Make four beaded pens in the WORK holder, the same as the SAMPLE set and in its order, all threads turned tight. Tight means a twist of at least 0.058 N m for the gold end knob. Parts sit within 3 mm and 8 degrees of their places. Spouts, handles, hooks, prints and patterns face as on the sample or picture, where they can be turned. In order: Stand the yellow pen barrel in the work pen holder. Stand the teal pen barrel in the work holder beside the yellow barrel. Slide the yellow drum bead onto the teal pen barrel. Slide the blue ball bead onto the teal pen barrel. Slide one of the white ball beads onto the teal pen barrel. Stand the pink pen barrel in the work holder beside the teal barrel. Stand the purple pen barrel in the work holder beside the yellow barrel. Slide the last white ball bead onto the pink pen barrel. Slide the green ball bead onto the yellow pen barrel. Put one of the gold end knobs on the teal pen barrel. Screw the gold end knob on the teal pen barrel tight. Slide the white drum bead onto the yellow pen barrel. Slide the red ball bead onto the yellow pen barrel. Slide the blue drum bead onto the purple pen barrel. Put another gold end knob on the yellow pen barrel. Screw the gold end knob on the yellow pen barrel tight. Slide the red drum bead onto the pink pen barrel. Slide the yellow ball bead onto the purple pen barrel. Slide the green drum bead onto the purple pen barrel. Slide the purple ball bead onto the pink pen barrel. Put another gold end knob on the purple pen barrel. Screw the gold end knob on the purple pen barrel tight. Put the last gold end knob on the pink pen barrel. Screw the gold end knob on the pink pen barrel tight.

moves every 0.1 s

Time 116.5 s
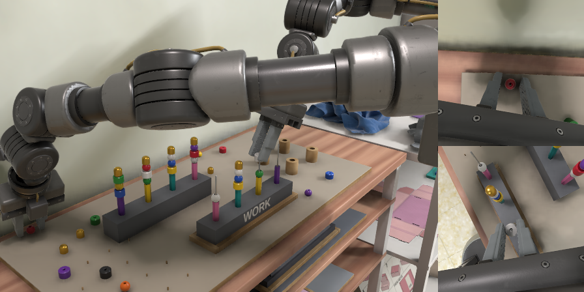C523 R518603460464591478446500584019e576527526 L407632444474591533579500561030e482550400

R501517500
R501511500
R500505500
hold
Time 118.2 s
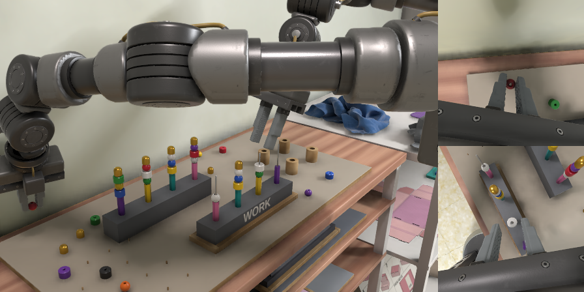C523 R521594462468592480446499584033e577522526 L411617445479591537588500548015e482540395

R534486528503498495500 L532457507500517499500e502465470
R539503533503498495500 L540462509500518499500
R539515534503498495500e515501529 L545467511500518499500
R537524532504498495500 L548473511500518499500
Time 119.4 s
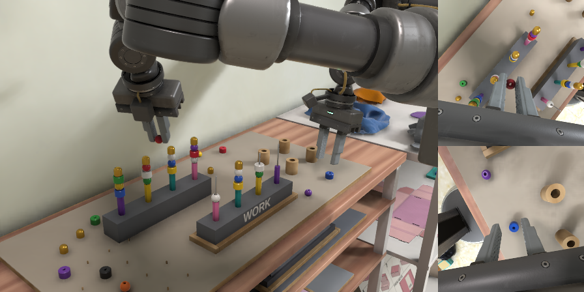C523 R565622497487599491440500580033e595534555 L474589455511591540596501471015e487519369

R511516510 L555496511500518499500
R504508504501500499500 L556498511500518499500
R502503501 L556500511500518499500e498495509
L556502511500518499500e497495514
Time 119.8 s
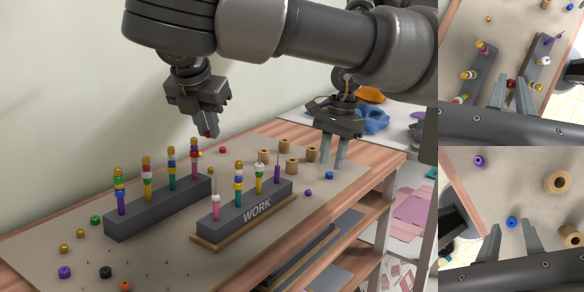C523 R567625498489599492439500579033e596537557 L498588459522591536585500447015e487518371

L554504511500518499500e496496518
L550508510500516499500e496497521
L543511508500514499500
L529513505501511500500
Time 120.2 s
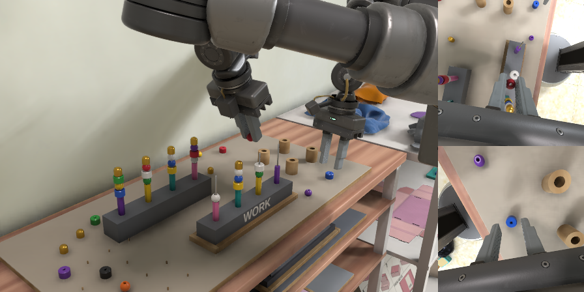C523 R567625498489599492439500580033e596536557 L518592462530591530571500430015e486516380

L517512503501508500500
L508508501
hold
hold
hold
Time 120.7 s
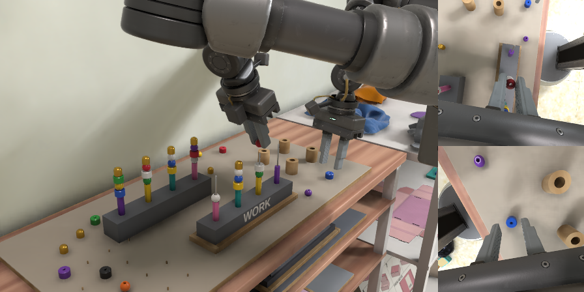C523 R567625498489599492439500580033e596536557 L521595462531590529568500426015e485518383

R500506500 L501502500
R499511500500499500500 L501505500499500500500
R499514500 L500507500
R499514500 L500507500
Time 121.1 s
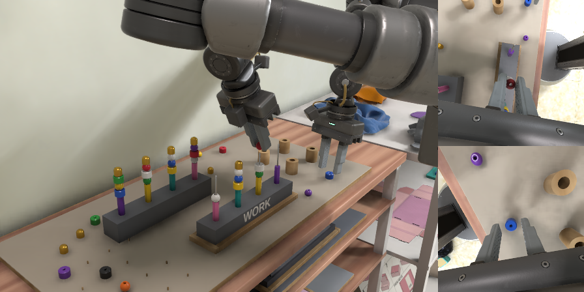C523 R566629498489599492439500579033e596540556 L521597462531591528568500426015e484519384

R500511500 L500507500
R500506500 L500507500
R501503500 L500508500
L500509500
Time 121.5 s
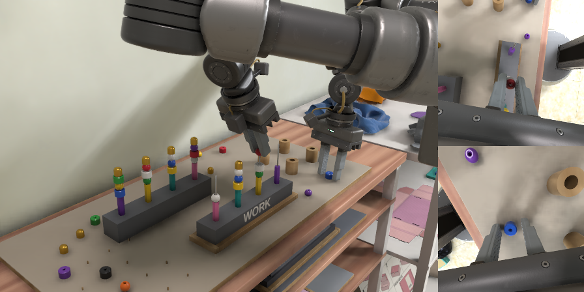C523 R566632498489599492439500579033e596543556 L521600462531591528568500426015e484521384

L500510500
L500509500
L501507500
hold
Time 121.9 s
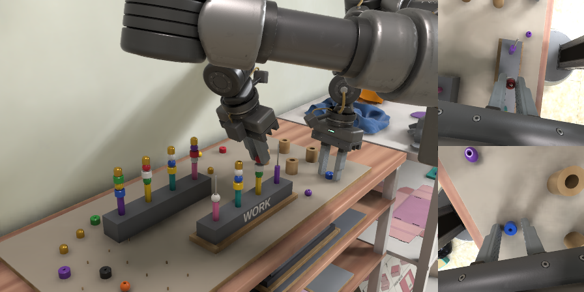C523 R566632498489599492439500579033e596543556 L521604462531591528568500426015e483523385

L500501499
R500500500499500500482 L500500499500500500510
L500500500
R500500500500500500500
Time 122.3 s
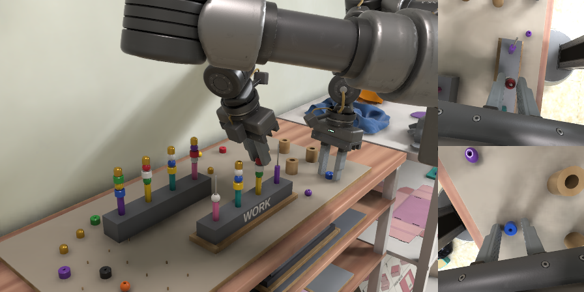C523 R566632498489599491439500579030e596543557 L521604462531591528568500426025e483524385

hold
hold
hold
R500499500500500500494 L500498500500500500503
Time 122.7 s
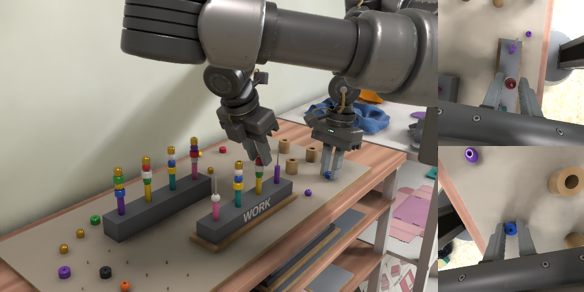C523 R566632498489599491439500579019e596543557 L521604462531591528568500426025e483524385

R500494500 L499490499
R500488499 L495482498499500501500
R496482496500499500500 L481480494498501503500
R490479492e492479491 L466482490497501503500e505485491
